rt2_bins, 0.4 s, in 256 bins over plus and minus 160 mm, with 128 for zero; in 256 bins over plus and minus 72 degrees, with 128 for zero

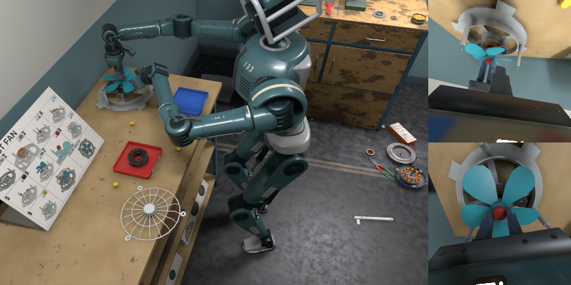R 638 -292 110, 0 0 -100, 12 99 0, 27. L 556 -169 158, 57 -54 -62, 69 72 0, 0. Base. Camera 286 989 1065, -3 -66 -75, -100 7 -2

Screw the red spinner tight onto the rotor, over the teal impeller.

0 128 128 125 128 128 116 254 128 128 128 128 128 128 255 128 128 128
